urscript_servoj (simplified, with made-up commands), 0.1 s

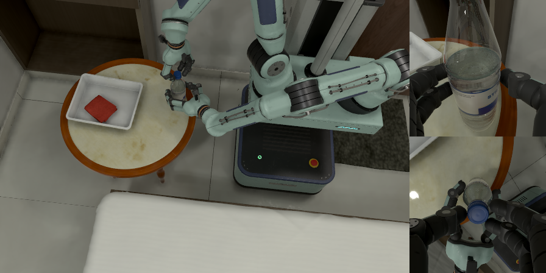R joints 62 -13 -25 139 -22 39 132, 56 -547 735, 0 0 -100, -76 65 0, 28, tips 0 -27 176, 15 26 178, -15 22 178. L joints -60 93 13 74 -84 -52 138, 53 -545 609, -69 -64 -35, -68 73 0, 64, tips 0 41 176, 15 -44 179, -15 -46 178. Torso joints 291. Camera 865 -406 1892, -43 -1 -90, -10 99 4
right: servoj([1.0807, -0.2246, -0.4345, 2.4195, -0.3804, 0.6794, 2.3015])
right: rq_move(208)
right: set_thumb([0.000, -0.027, 0.176])
right: set_index([0.015, 0.026, 0.178])
right: set_middle([-0.015, 0.022, 0.178])
left: servoj([-1.0514, 1.6183, 0.2292, 1.2960, -1.4711, -0.9011, 2.4115])
left: rq_move(148)
left: set_thumb([0.000, 0.041, 0.176])
left: set_index([0.015, -0.044, 0.179])
left: set_middle([-0.015, -0.046, 0.178])
set_torso([0.291])

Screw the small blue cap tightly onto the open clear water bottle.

right: rq_move(182)
right: set_thumb([0.000, -0.035, 0.176])
right: set_index([0.015, 0.032, 0.178])
right: set_middle([-0.015, 0.030, 0.178])
left: servoj([-1.0511, 1.6181, 0.2299, 1.2969, -1.4701, -0.9007, 2.4105])
left: rq_move(122)
left: set_thumb([0.000, 0.051, 0.176])
left: set_index([0.015, -0.050, 0.178])
left: set_middle([-0.015, -0.052, 0.178])
